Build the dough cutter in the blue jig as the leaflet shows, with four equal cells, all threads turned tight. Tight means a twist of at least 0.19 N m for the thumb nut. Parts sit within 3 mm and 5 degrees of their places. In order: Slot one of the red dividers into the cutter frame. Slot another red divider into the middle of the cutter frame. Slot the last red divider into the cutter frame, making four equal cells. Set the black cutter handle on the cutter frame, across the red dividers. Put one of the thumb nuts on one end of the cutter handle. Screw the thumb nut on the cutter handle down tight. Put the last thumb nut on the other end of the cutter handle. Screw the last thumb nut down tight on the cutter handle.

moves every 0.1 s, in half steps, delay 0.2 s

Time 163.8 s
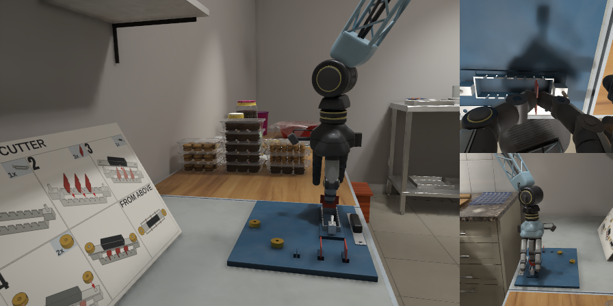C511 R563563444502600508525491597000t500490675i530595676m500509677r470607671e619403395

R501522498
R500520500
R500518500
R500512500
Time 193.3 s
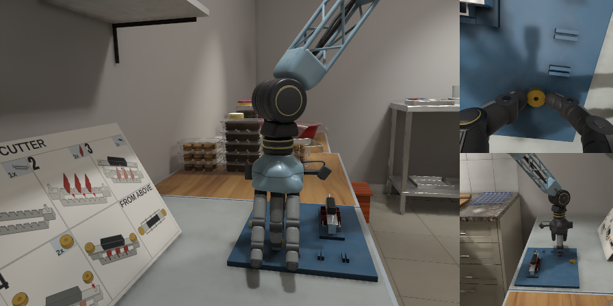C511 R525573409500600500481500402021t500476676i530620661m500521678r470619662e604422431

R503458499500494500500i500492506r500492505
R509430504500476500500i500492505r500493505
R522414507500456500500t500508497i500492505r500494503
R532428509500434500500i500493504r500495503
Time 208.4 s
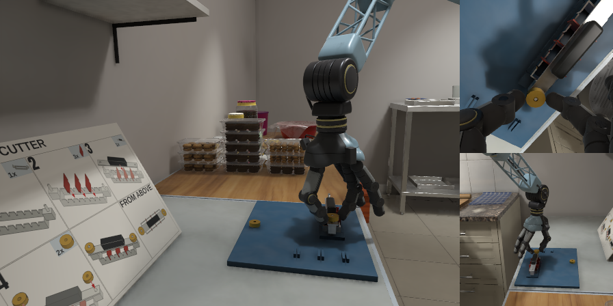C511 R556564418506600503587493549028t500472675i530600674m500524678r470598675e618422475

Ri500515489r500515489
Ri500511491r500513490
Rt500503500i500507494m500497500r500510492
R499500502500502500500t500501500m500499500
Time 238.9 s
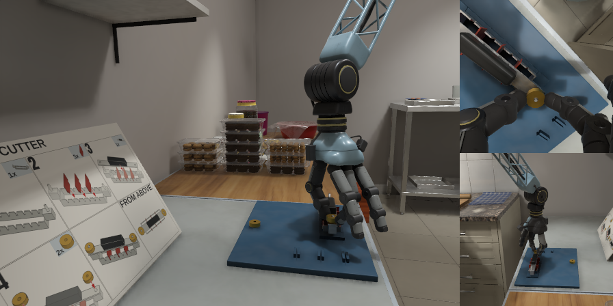C511 R556565418503600493544493411021t500476675i530597676m500520677r470595676e620410463

R500500500500442500500t500499500m500501500
R498500499500416500500e496532536
R498500499502406501500t500499500m500501500
R501500498503404499500t500499500e495534533
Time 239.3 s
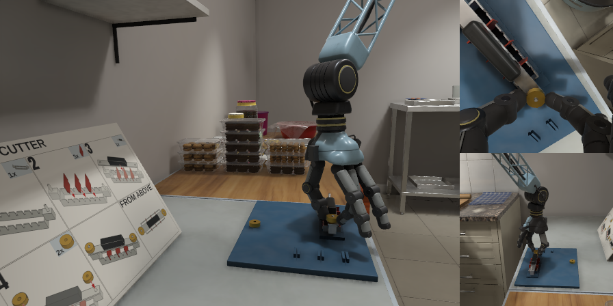C511 R556565418505600494564493423023t500475676i530597676m500521678r470595676e620412466

R501500498501404498500
R500502500500404500500
R500500500500404500500
R501498498500404500500m500500499
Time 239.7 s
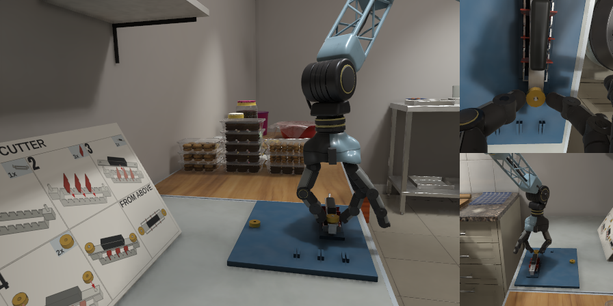C511 R556565418507600500599493493026t500473676i530597676m500523678r470595676e619421475

R500500500500416500500
R500500500500452500500e498514513
R501500498
hold
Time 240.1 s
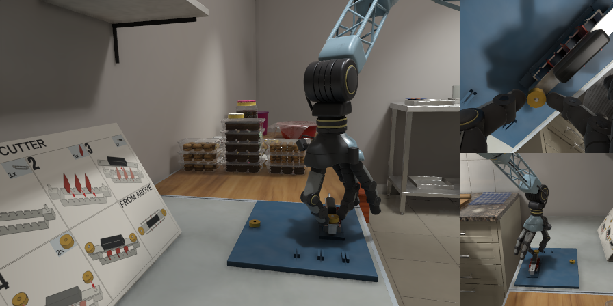C511 R556564418506600503586493550026t500473676i530597676m500523677r470595676e619424478

R501500498500500500500
hold
hold
R500500500500502500500t500502500i500528481m500500501r500530480
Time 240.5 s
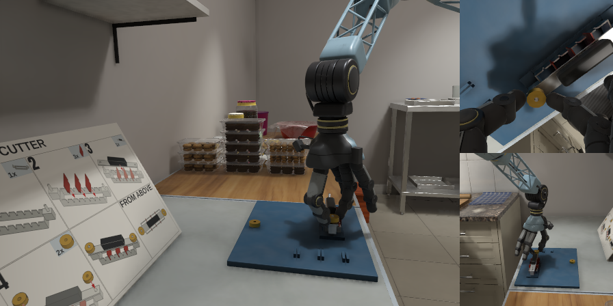C511 R556564417506600504582493556027t500473676i530597676m500523677r470595676e618425479

Rt500501500m500501501r500530481
R502500501500504500500t500504499i500518487m500496499r500520486
R502500501500508500500t500506498i500501499m500491497r500498501
R500498500500514500500t500499500i500503497m500500501r500503497
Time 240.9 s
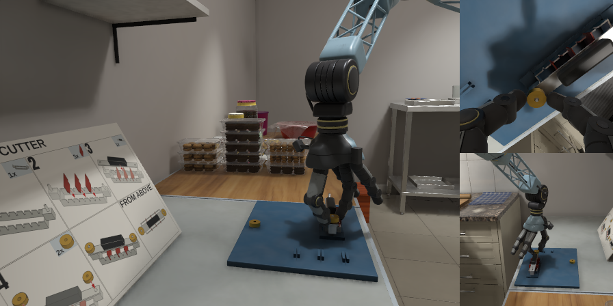C511 R556564417506600504583493555025t500475676i530622659m500523678r470622659e618425479

R500498500500524500500t500501500i500503497m500500501r500504497
R500500500500552500500t500504499i500499500m500495499r500501499
R499500502500580500500t500507498i500492506m500489496r500493505e501484484
R499500502500594500500t500507498r500492506
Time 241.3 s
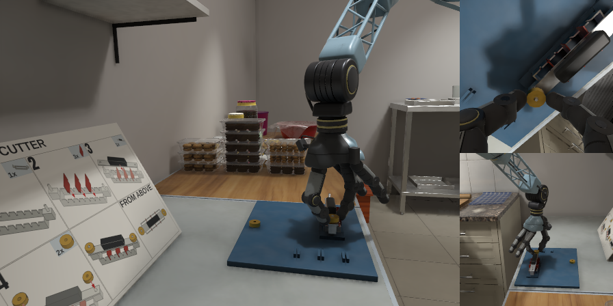C511 R557564417506600502593493535024t500475675i530623658m500522678r470623658e618423477

R499500502500596500500t500508498i500492506m500490497r500492506
R499498502500596500500i500492505r500492505
R499500502500596500500i500492505m500490497r500492505
R502500501499596502500i500492505r500492505e506470473
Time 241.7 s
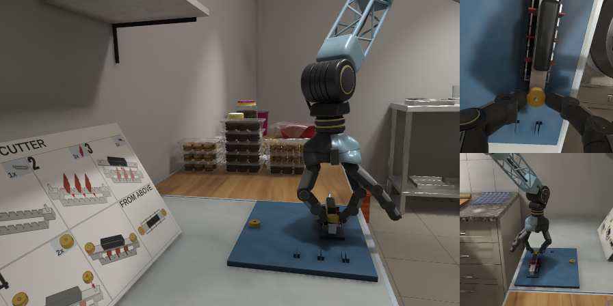C511 R556565417507600498594493466022t500476675i530612666m500521678r470612666e619418472

R502500501499596502500i500493504r500494504
R502498501500584500500t500507498i500493504r500494504
R500500500500548500500i500494504r500493504
Ri500495503m500491497r500493504
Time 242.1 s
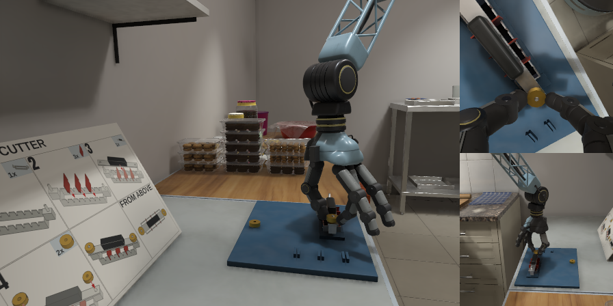C511 R556565418504600494556493417022t500476675i530604671m500521678r470605671e620412467

Rt500507498i500494503r500493504
Rt500505499i500494503m500494498r500495503
R501500498500496500500t500503499i500498501m500496499r500499501
R501500498500486500500t500501500i500502499m500499500r500502499
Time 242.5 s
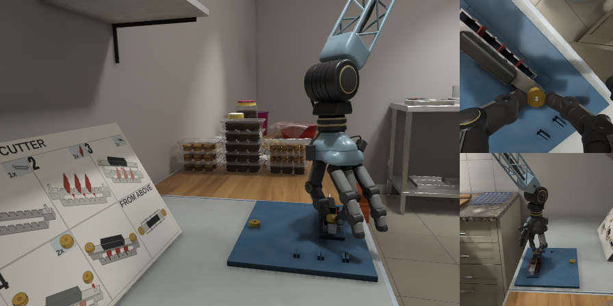C511 R556565418503600494545493411022t500476676i530597675m500521678r470596676e620410464

R501500498501466498500t500500499i500504498m500501500r500503498
R500500500501436498500t500500499
R500500500500414500500t500499500m500501500
R500500500500406500500t500499500m500501500e497536541
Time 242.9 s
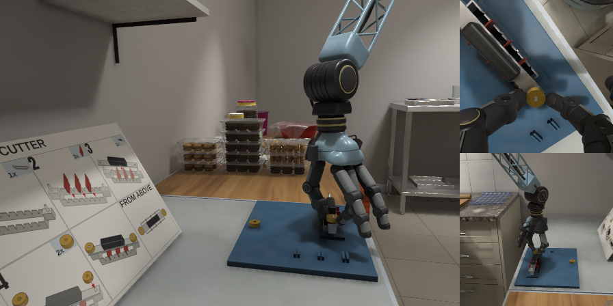C511 R556565418505600495566493426025t500475676i530599674m500523678r470598675e620413467

R501500498501404498500t500498500m500502500
R501500498501404498500
R501500498500404500500i500506497r500506497
R501500498500404500500i500514492r500514492
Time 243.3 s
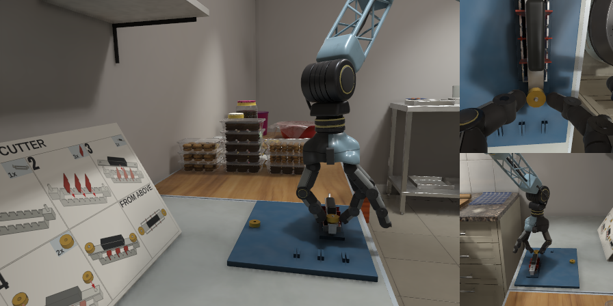C511 R556564418507600500599493487028t500473676i530599674m500524678r470599674e619420474

R500500500500404500500i500516490r500516490e498528525
R500500500500422500500i500515490r500515490
R502500501500460500500t500499500i500512491r500512491
Rr500509493
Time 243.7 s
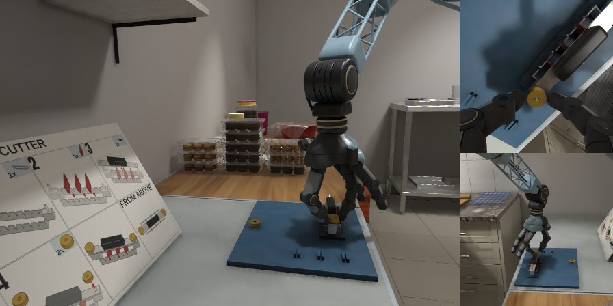C511 R556564418506600503585493552029t500473675i530616664m500525678r470615665e618425479

R501500498500500500500i500505496
hold
hold
R500500500500502500500t500502500m500497500r500501499
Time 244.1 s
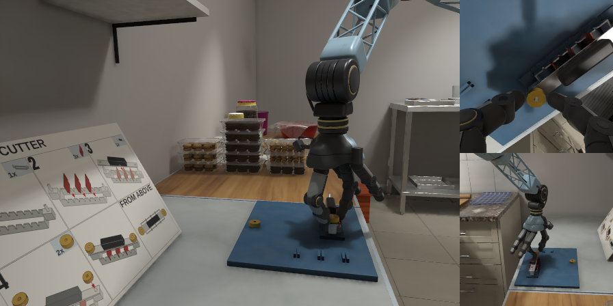C511 R556564418506600504582493556029t500472676i530624657m500525678r470624658e618425479

Rt500504500m500496500
R500500500500504500500t500504500
R500498500500508500500t500501500m500497499r500499500
R500498500500514500500t500503499i500497503m500493497r500495504
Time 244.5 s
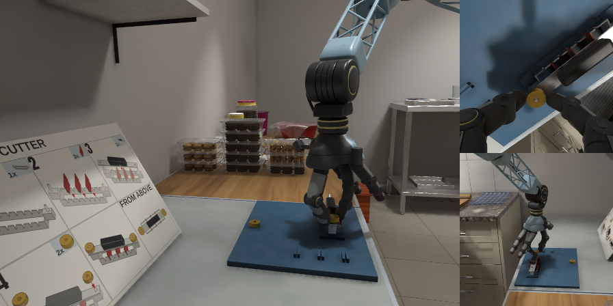C511 R556565418506600504583493555025t500475676i530625657m500523678r470624657e618425479

R500500500500524500500t500506498i500492506m500488496r500493506
R498500499500552500500i500492507r500492506
R498500499500580500500t500507498i500492506r500492506e501482484
R499500502500594500500i500492506r500492506
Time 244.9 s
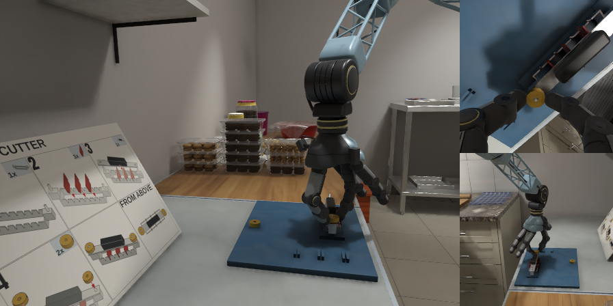C511 R556565418507600502593493535022t500475675i530618662m500521677r470618663e618423477

R501500503500596500500t500507498i500492506r500492505
R499498502500596500500i500492505r500492505
R500500500499596502500i500493504r500492505e507472476
R501500503499596502500r500492505
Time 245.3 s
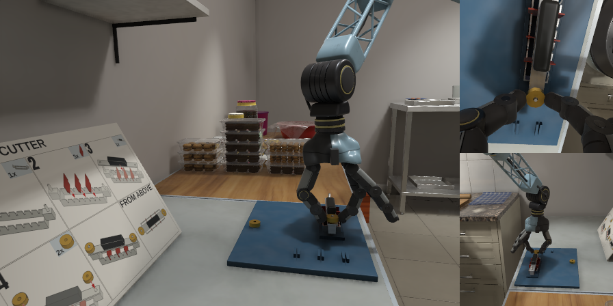C511 R556565417507600498594493466022t500475675i530609669m500520677r470608669e619418472

R502500501500596500500i500494503r500492504
R502498501500584500500i500494503r500492504
R502498501500548500500i500494503r500494503
R502500501500516500500i500495502
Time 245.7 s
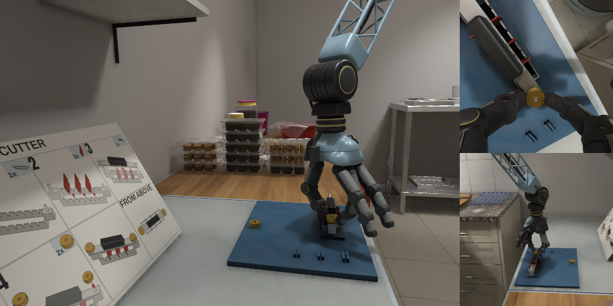C511 R556565418504600494556493417022t500475675i530602673m500520677r470599674e620413467

R500500500i500495502
hold
hold
R500500500500486500500m500491497
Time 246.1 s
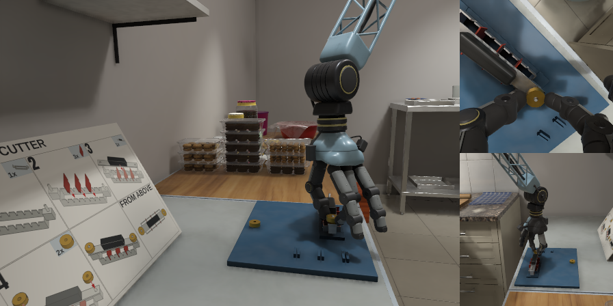C511 R556565418503600494544493410022t500475675i530595676m500520677r470595676e620410464

R500500500500470500500t500503499m500496499
R500500500500442500500t500499500i500501500m500501500
R500500500501418498500
R500500500501406498500t500499500e495536540
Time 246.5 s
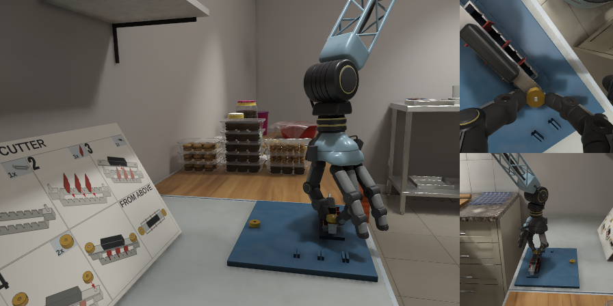C511 R556565418504600494558493419023t500475675i530595676m500521678r470595676e620411465

R501500498500404500500t500499500m500500499
R500500500500402500500t500498500i500499500m500501500
R501500498500402500500m500501500
R501500498500404500500
